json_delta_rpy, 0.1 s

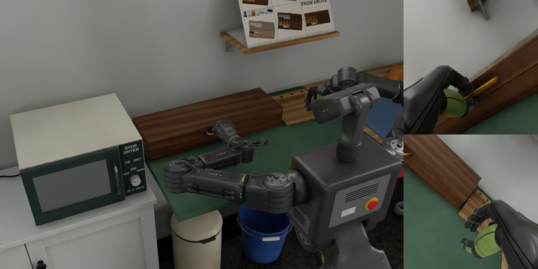R 432 -197 150, 6 1 -100, 99 13 6, 19, tips 15 29 124, 23 64 125, 6 64 125, -10 40 66, -21 39 59. L 551 150 65, 74 2 -67, -67 -1 -74, 0, tips 15 -44 122, 23 -53 125, 7 -52 124, -11 -43 56, -22 -42 51. Base. Camera -753 804 1056, 76 -33 -57, -40 -92 0

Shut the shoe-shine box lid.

{"right": {"grip": 0.21}, "left": {"position": {"x": -0.4, "y": 1.0, "z": -1.2}}}
